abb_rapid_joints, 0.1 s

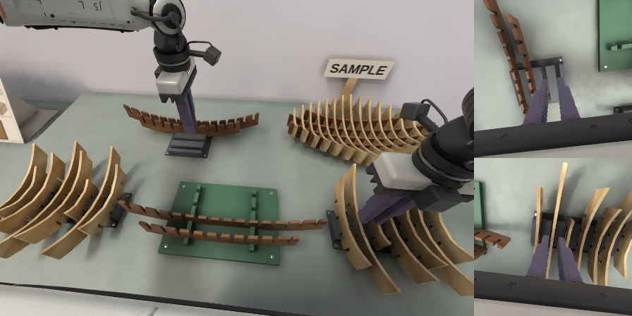R joints 109 65 -107 134 -84 85 -113, 326 -246 87, 0 0 -100, 0 -100 0, 17. L joints 113 26 -121 80 -65 75 -46, 536 171 102, -1 -1 -100, -100 0 1, 17. Torso joints 363. Base. Camera 146 7 466, 62 6 -78, 9 -100 0
T_ROB_R: MoveAbsJ [109.1,65.1,-106.9,133.6,-83.7,84.8,-112.9], vmax, fine, tool0;
T_ROB_R: g_MoveTo 16.8;
T_ROB_L: MoveAbsJ [113.3,26.3,-121.5,79.9,-64.6,74.8,-45.7], vmax, fine, tool0;
T_ROB_L: g_MoveTo 17.4;
Set_torso [363.1];
Set_base [0.0,0.0,0.0];

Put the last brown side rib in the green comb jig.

T_ROB_R: MoveAbsJ [109.1,65.0,-106.9,133.6,-83.6,84.8,-112.9], vmax, fine, tool0;
T_ROB_L: MoveAbsJ [110.5,23.6,-122.2,68.6,-63.2,76.0,-53.5], vmax, fine, tool0;
Set_base [-0.1,0.0,0.0];
